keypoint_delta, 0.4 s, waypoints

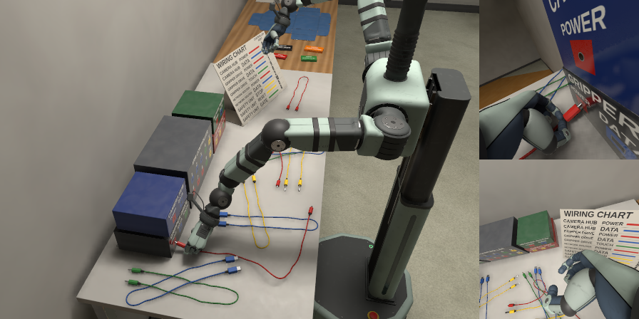R 111 709 1481, -8 53 -84, -56 68 48, 14, tips 14 20 90, 14 58 91, 5 37 62, -8 34 56. L -179 1052 801, -46 88 9, 20 1 98, 0, tips 13 -30 91, 16 -44 92, 5 -37 53, -8 -36 47. Base. Camera 1867, -1 65 76, 100 1 0

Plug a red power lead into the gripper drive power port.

R499500500t500500500i500499500m500500501r500500500 L502500499500499505499499496t502489494i502510493m500499500r500500499 B500500500
